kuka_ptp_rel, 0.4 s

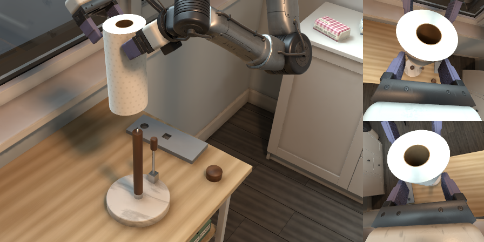R joints 12 1 -25 123 47 -99 141, 382 24 1285, 5 74 -67, 100 -7 0, 75. L joints 12 24 -14 123 75 -97 133, 386 126 1287, -5 -74 -67, -100 6 1, 75. Torso joints 706. Base. Camera 1149 695 1843, -66 -40 -63, -54 84 5

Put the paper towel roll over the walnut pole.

R: PTP_REL {A1 3.63, A2 -4.49, A3 -3.19, A4 -9.31, A5 -3.73, A6 4.26, A7 -1.44}
R: GRIP(73.5)
L: PTP_REL {A1 1.10, A2 3.54, A3 3.69, A4 -7.01, A5 4.38, A6 -0.33, A7 -7.06}
L: GRIP(73.8)
